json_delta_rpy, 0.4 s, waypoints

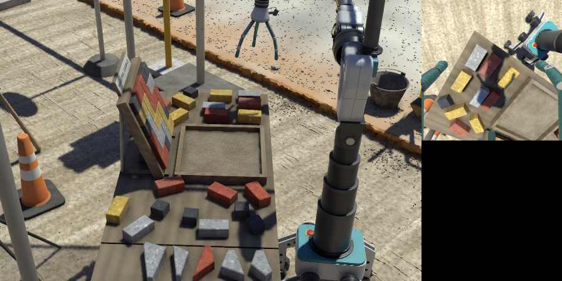R 389 -382 1121, 6 13 -99, -14 98 12, 175, tips 0 -96 200, 83 48 200, -83 48 200. Base. Camera 312 1935 2288, 10 -81 -58, -99 -12 0

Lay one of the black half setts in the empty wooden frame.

{"arm": {"position": {"x": 43.2, "y": -41.0, "z": -32.3}, "rotation": {"roll": 6.7, "pitch": -7.9, "yaw": 16.5}}}
